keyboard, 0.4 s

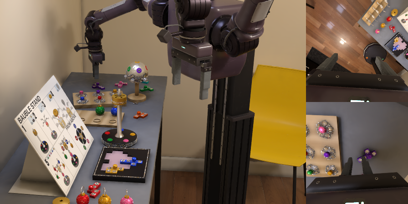R -264 820 2382, 1 100 0, -30 1 95, 26. L 103 442 1213, 0 100 0, -52 0 86, 110. Base. Camera 899, 1 37 93, 100 -2 0

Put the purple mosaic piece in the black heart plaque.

R> d3 f33 w47 e1
